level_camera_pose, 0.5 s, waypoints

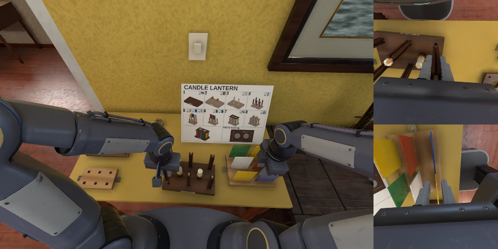R 280 574 247, 0 100 0, -5 0 -100, 22. L -78 583 237, 0 100 -1, -99 0 11, 16. Base. Camera 1528, 0 78 62, 100 0 0
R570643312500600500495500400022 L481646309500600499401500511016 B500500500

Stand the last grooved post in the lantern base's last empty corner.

L481655310500600500401500511007
